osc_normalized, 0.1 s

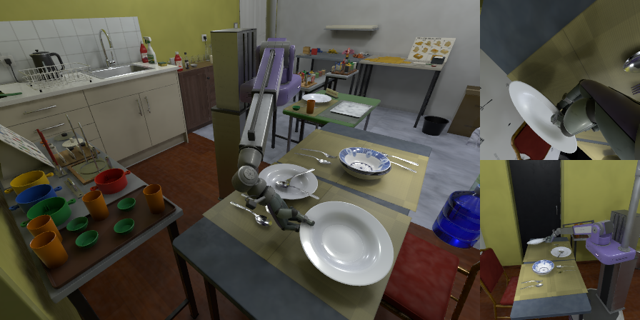R 423 -664 81, 99 7 7, 7 1 -100, 0, tips 17 40 122, 23 55 121, 6 52 122, -8 29 64, -17 30 56. Base. Camera 482 -1178 609, -41 74 -53, 88 47 -3

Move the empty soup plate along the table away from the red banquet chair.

[-0.003, -0.007, -0.061, -0.002, 0.052, -0.011, 1.00, 0.000, 0.000, 0.000, 0.000, 0.000, 0.000, 0.000, 0.000, 0.000, 0.000, 0.000, 0.000, 0.000, 0.000, 0.000, 0.000, 0.000, 0.000]
